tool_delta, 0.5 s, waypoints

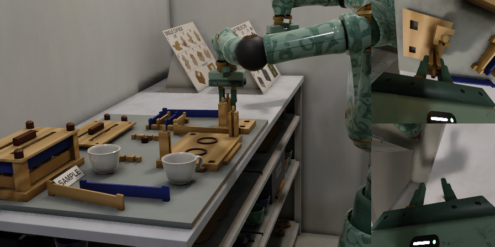R 346 321 2092, 0 100 0, -98 0 -21, 40. L 116 424 1759, 1 100 1, -95 0 32, 24. Base. Camera 500, -1 26 97, 100 5 0

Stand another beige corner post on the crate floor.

R500500500 L516507392500501483476
